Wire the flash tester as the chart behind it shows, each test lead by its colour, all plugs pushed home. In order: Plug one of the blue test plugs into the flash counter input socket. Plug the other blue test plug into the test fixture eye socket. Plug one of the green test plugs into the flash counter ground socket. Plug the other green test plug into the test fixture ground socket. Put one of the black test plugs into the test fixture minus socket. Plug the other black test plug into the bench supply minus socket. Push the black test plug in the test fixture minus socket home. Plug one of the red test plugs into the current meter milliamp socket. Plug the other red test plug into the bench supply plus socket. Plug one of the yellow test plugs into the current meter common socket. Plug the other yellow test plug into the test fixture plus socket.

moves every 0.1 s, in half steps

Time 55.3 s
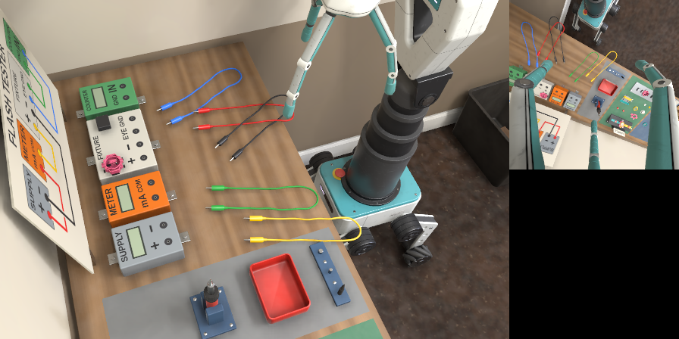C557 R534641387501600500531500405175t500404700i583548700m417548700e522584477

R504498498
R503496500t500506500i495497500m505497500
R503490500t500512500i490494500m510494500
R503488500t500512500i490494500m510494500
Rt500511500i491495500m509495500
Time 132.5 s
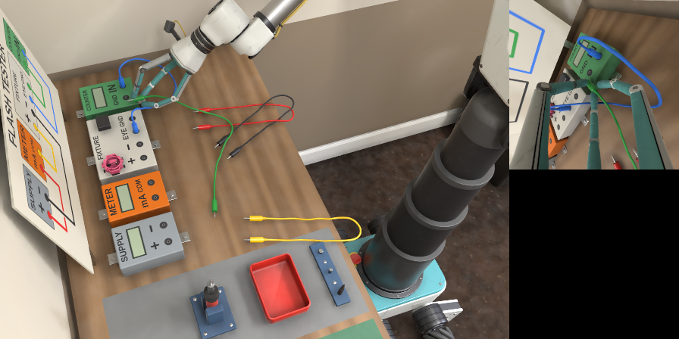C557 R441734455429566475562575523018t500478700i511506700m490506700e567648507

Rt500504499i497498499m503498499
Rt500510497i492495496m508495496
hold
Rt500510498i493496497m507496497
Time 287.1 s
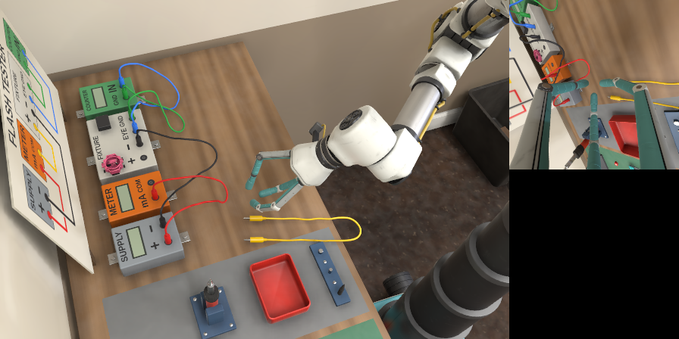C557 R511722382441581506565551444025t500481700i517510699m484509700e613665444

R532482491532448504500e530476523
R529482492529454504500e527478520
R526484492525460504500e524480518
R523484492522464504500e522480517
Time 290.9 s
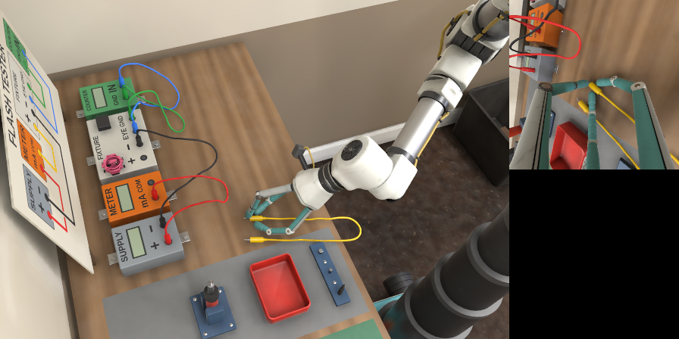C557 R512744379435576498576565501019t500481700i515502697m486502697e618665442

Ri497504502m503504502
Rt500505500i497505502m503504502
Rt500500499i497504502m504504502
Ri501507502m504504502
Rt500505499i498505501m503505500
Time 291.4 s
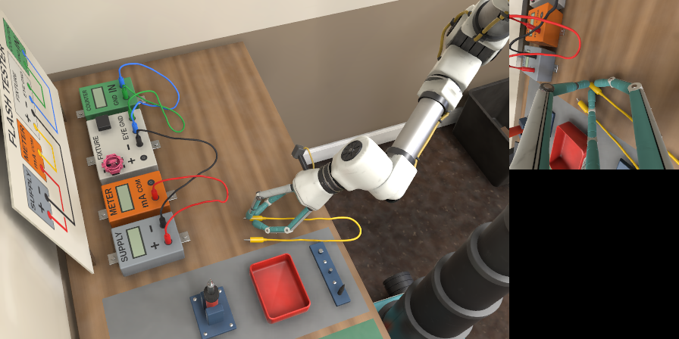C557 R512744379435576498576565501013t500483699i512500698m490500699e618665442

Rt500510498i493502499m507502498
Ri492502499
R502506501
R503500500t500507498m507501498
R503494500
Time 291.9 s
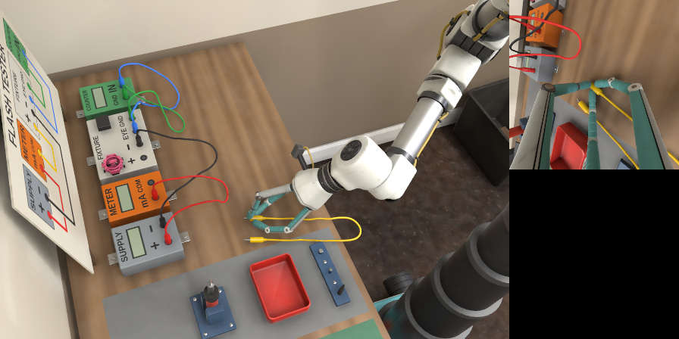C557 R512744379436576498576564501010t500487699i511502698m490502698e618665443

R503486500i493500498m508499497
R503478500
R501468498t500502500i492497497m509497497
R501472498i491497497
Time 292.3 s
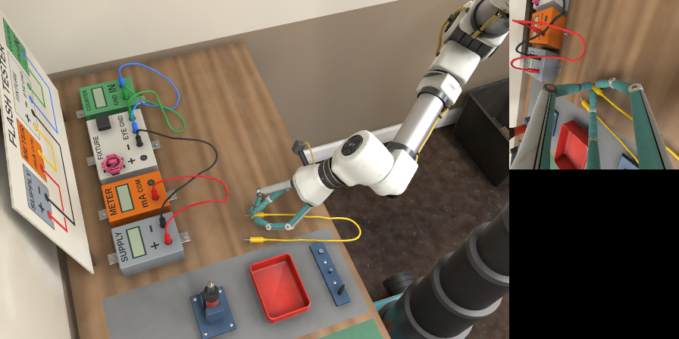C557 R512740379436577498577564501008t500490698i511503698m490502698e618664444

R501482498t500501500
R501492498m509498497
hold
hold
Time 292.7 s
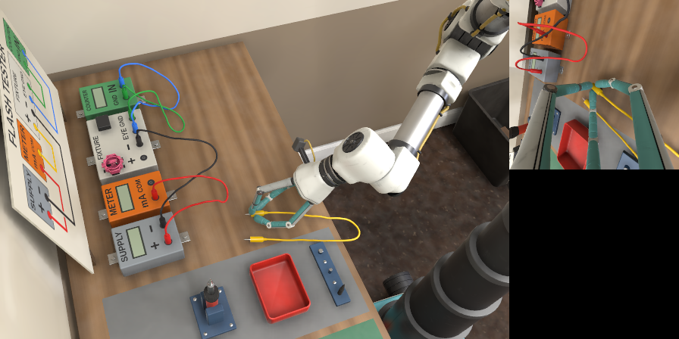C557 R512739379436577498577564501008t500490699i511503698m490502698e618664445

Rt500501500
R494484501
R482460507500496503500i490497496
R466432515500492503500
R456410522499488504500e457456561
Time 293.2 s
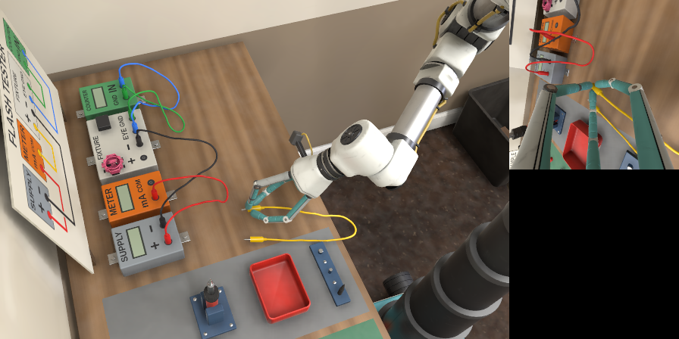C557 R509733381435576497576565503008t500490699i510503698m490502698e615662448

R441400529499486504500i492498497e447446568
R429406535498484506500
R413426543500484507500i491498497
R399454549500484507500
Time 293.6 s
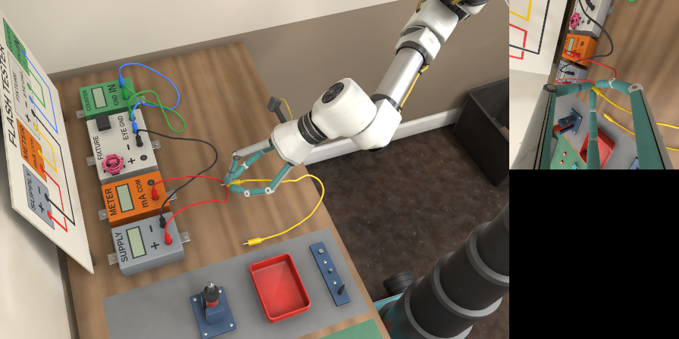C557 R496716387433574490573567510008t500490699i511503698m490502698e604651460

R388476553500484507500
R384492555500484507500e431448536
R385502554498484509500m510498497e438460523
R386514552498484509500e440472510
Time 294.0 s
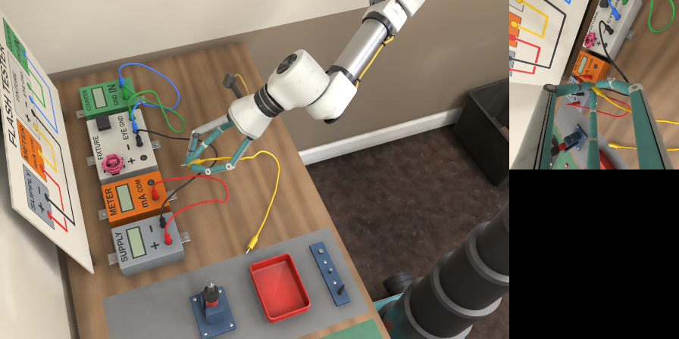C557 R475714396432571483569571517008t500490699i511503698m490502698e590642467

R404536541500484507500e451494496
R429562525500486507500t500505498i492499498m509498498
R458578509500490507500
R478576499499494504500i492498498
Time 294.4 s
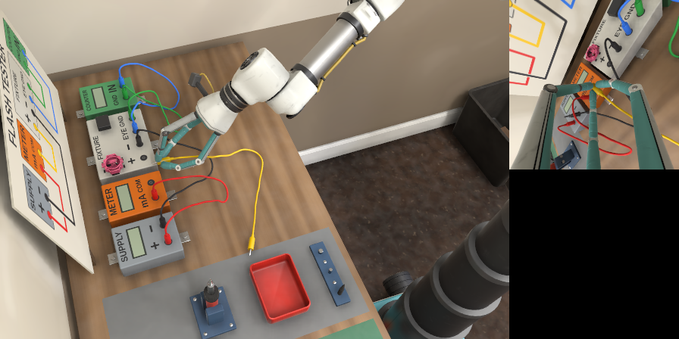C557 R460724401430568476564574522007t500492698i511504699m490503699e583645464

R492562497
R498542496
R502526497
hold
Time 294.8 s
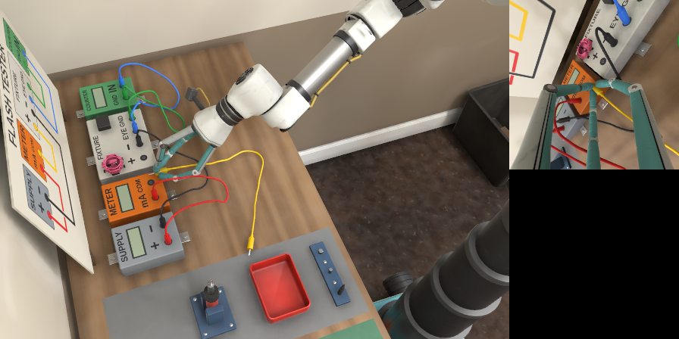C557 R458732401430567475563575523007t500491698i511503699m490502699e583650459

hold
hold
R506510502
R510512503t500501500i494501499m505501499
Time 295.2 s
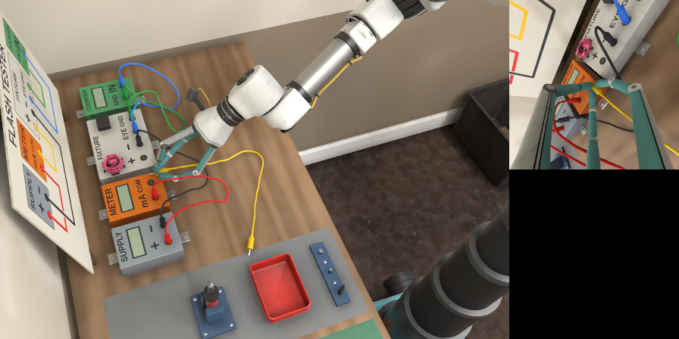C557 R458733401430566475562575523008t500490698i511501698m490501699e584651459

R512516504t500495501i500505500m499505500
R514516505t500493501i504508501m494508501
R514516505t500494501i505509501m494510501
R511514506t500501500i498506501m503506501
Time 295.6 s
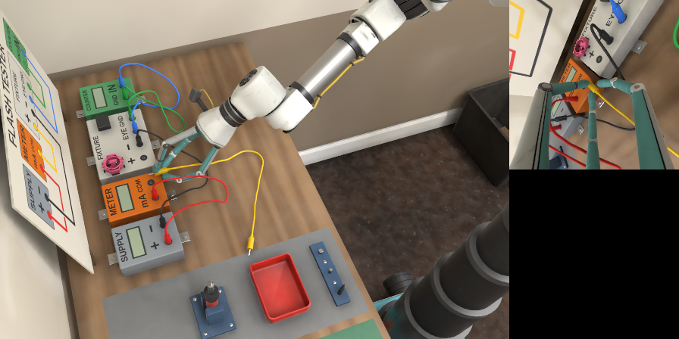C557 R460734402430566475562575523022t500479700i514507699m487506699e585651459

Rt500510498i490496498m510499499
R502504501501500498500
R503506500
R504504501t500511497i494497498m507495497
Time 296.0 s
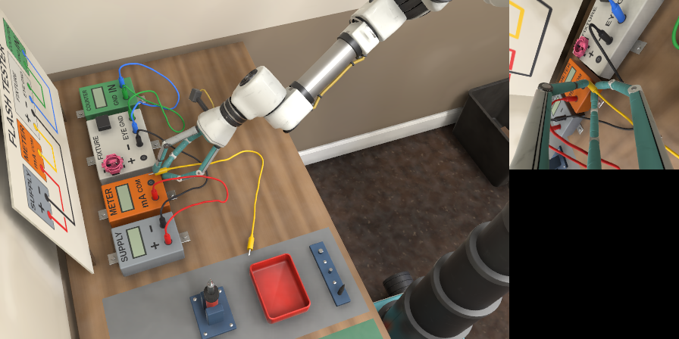C557 R460734402430566474562575523012t500481700i508504698m492505699e585651459

R504498501t500512497i492496497m508495496
R504490501t500513496i491495496m510494495
R503484500t500514496i490494496m511493495
R503476500500502497500t500514496i489493495m512492495e495484514
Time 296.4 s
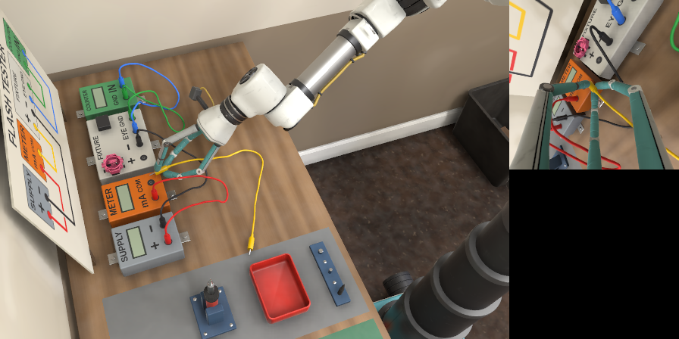C557 R460733402430567475563574523009t500485699i507504698m494505698e585650460

R500468497494506488500t500514496i487493495m513491495e473464522
R496464495488512476500t500514496i486491494m514490494e449442532
R490462493483518462500t500515495i484490493m516489493e420422533
R490468493481526451500t500516495i483489493m517488492
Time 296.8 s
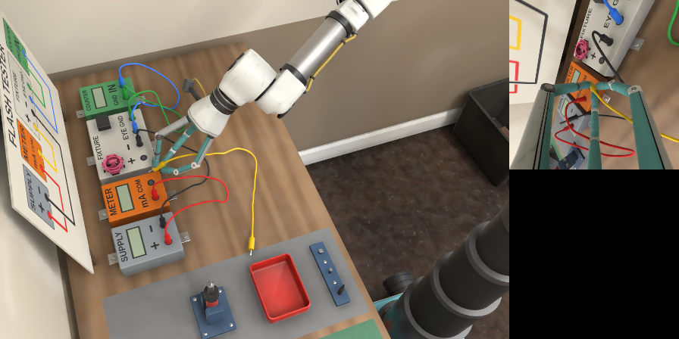C557 R459727402439575475576564511007t500486699i507505698m494505698e577642464

R489468492481532446500
R488472489481534441500
R486474485484536441500
R486476479489538442500
